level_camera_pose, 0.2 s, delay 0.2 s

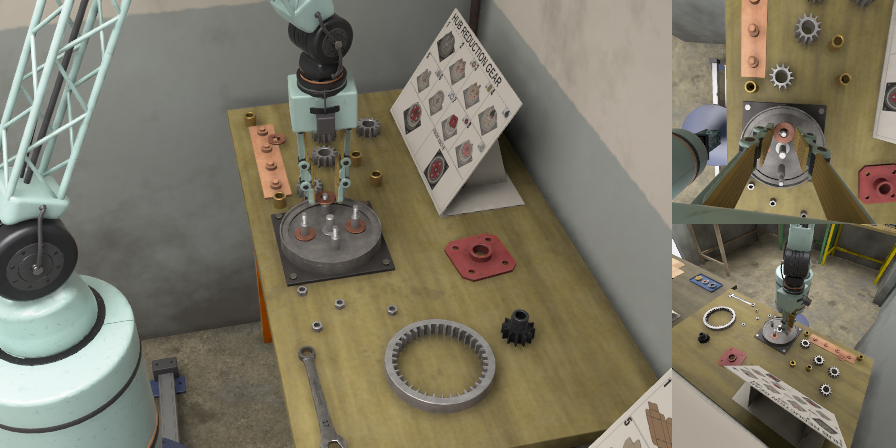R -34 1040 1319, 0 100 0, 99 0 12, 41. Camera 1938, -1 65 76, 100 1 0
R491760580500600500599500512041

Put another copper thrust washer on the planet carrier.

R491762580500600500599500512039
